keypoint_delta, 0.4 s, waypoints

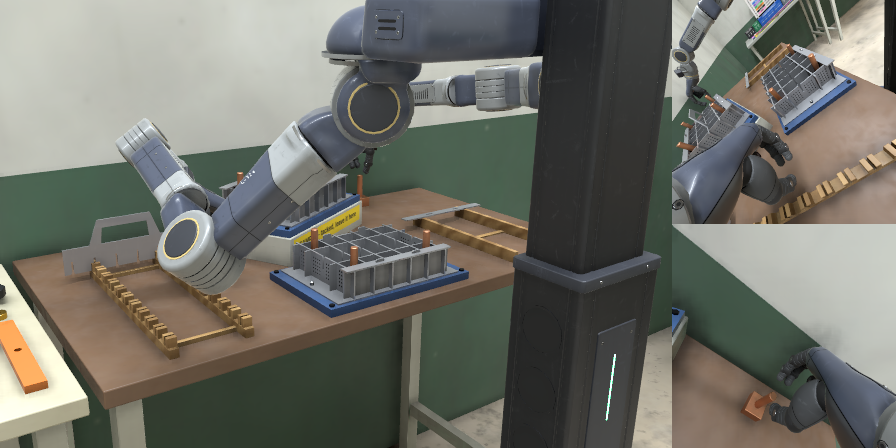R 64 398 1788, -6 99 8, -55 -10 83, 32, tips 15 23 124, 23 70 125, 7 71 125, -10 40 66, -22 39 59. L -214 428 1196, 0 100 0, -82 0 -57, 19, tips 15 -30 124, 24 -64 125, 6 -64 125, -10 -41 66, -21 -39 59. Base. Camera 505, 0 30 95, 100 0 0

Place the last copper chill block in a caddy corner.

R500504499498499505503500497t500504500i500496500m500496500r500500500l500500500 L500500500497500497504500502t500499500i501500500m500500499r500500500l500500500 B500500500
